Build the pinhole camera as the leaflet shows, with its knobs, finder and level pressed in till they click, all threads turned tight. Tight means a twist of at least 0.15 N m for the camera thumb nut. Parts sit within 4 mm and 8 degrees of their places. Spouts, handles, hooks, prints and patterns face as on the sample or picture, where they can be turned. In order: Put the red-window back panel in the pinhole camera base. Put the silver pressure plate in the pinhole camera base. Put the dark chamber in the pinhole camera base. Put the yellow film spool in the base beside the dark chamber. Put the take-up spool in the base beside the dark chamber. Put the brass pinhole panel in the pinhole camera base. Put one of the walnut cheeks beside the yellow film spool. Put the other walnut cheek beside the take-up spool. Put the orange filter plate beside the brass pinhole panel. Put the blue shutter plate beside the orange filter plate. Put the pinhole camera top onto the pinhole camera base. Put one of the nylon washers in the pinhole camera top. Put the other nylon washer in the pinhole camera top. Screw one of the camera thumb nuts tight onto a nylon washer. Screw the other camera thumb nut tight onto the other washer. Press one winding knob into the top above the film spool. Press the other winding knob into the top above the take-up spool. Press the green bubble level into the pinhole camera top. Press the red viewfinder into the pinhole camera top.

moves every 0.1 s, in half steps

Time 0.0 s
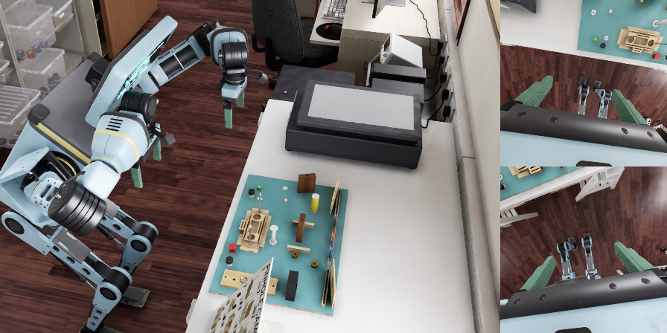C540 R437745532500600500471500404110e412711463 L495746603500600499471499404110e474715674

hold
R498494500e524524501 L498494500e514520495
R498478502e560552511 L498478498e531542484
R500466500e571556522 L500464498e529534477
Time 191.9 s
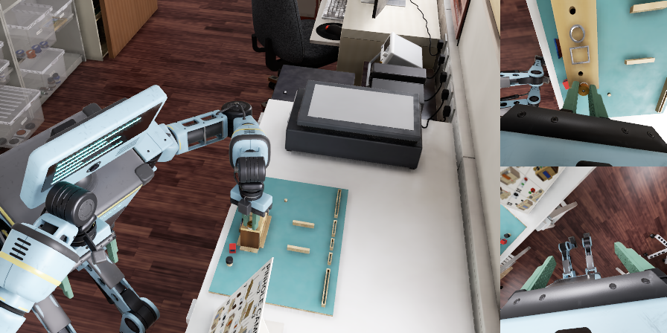C540 R422735435500600500438500421110e385716378 L509790526500600500579500439019e497748601

L500500498500610500500
L500500498500610500500
L500500498500612500500e500496502
L500500498500612500500
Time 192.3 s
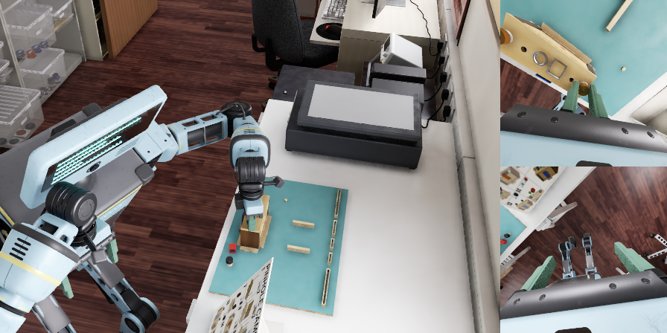C540 R422735435500600500438500421110e385716378 L509790526501600500508500400019e497748601

L500500500500612500500
L500500500502612500500
L500500500502612500500
L500500498500610500500
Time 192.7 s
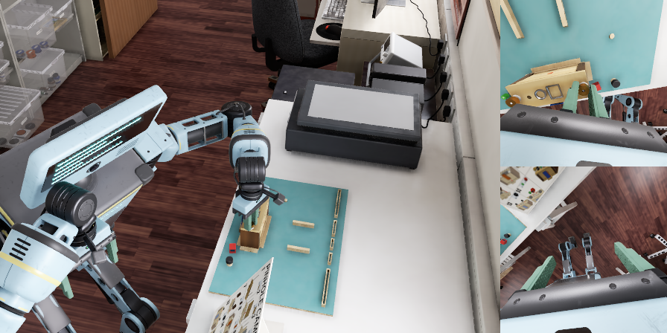C540 R422735435500600500438500421110e385716378 L509790526500600500431500427019e497748601

L500500498500608500500
L500500500500574500500
L500500500500530500500
hold
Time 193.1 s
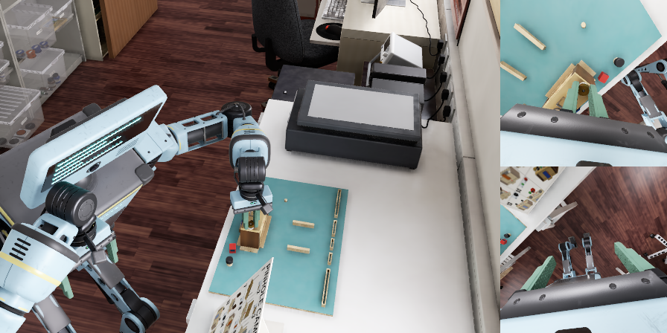C540 R422735435500600500438500421110e385716378 L509790526500600500404500473019e497748601

hold
L500500500500500500510
L500500500500500500506
hold
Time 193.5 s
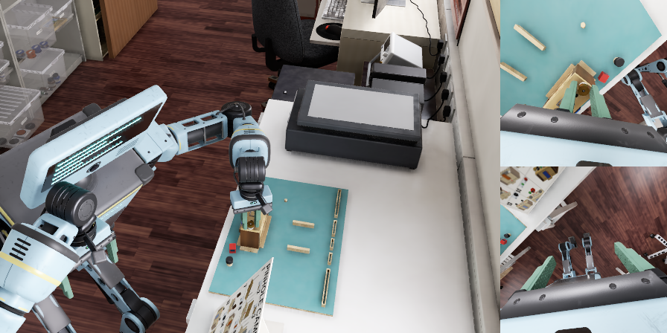C540 R422735435500600500438500421110e385716378 L509790526500600500404500473025e497748601

hold
L500500500500482500500e500494500
L500500500500440500500
L500500500500404500500
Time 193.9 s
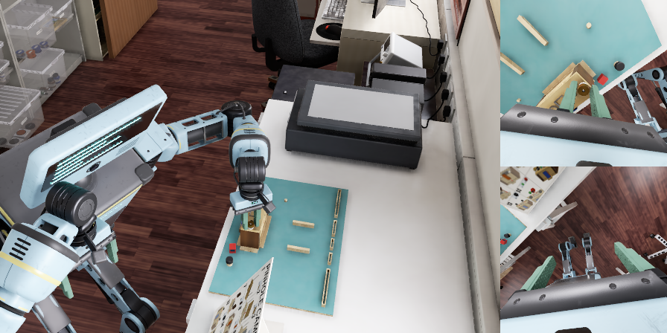C540 R422735435500600500438500421110e385716378 L509790526501600500411500454025e497748601

L500500500500392500500
L500500500500390500500
L500500500500388500500
L500500500500388500500
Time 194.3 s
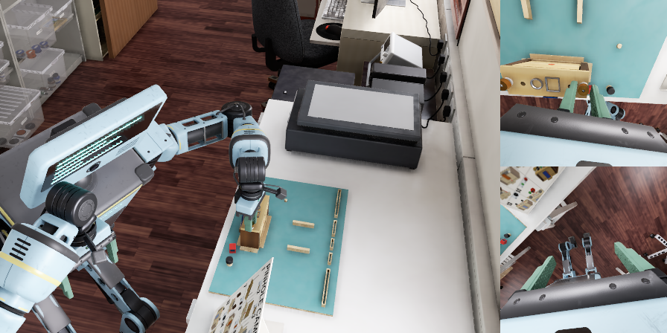C540 R422735435500600500438500421110e385716378 L509790526501600500473500404025e497748601

L500500500500388500500e500496502
L500500500500388500500
L500500500500390500500
L500500500500390500500
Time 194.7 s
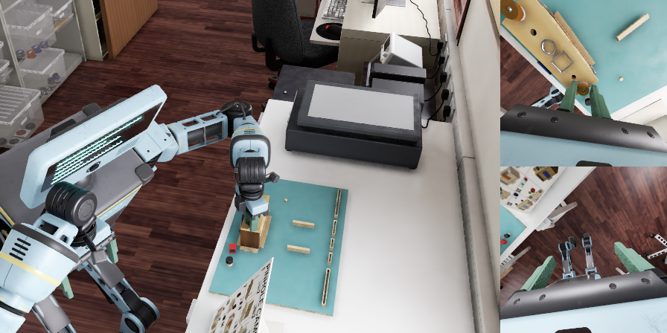C540 R422735435500600500438500421110e385716378 L509790526500600500553500415025e497748601

L500500500500388500500
L500500500500388500500
L500500500500388498500e500494502
L500500500500388498500
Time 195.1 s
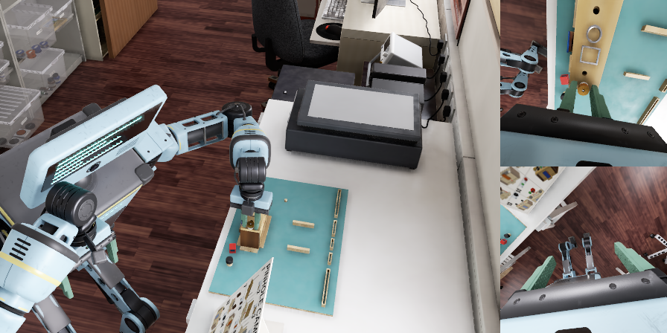C540 R422735435500600500438500421110e385716378 L509790526500600500599500483025e497748601

L500500500498390500500
L500500500498390500500
L500500500500388500500
L500500500502388500500
